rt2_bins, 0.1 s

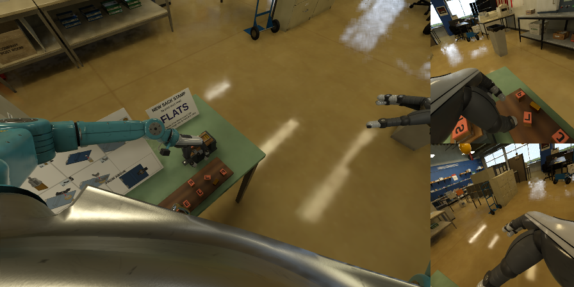R 492 -293 398, 33 79 -52, 91 -40 -4, 96, tips 15 -12 123, 21 106 124, 4 106 125. L 371 160 113, -30 -36 -88, -77 64 0, 22, tips 15 -21 124, 15 -73 125, 6 -43 74. Base. Head 16 57. Camera 85 19 727, 52 15 -84, 27 -96 0

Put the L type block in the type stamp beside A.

0 128 128 128 128 128 128 0 128 128 128 128 128 128 128 128 128 123 125 122 129 126 103 197 128 128 128 128 128 128 128 128 128 128 128 128 128 128
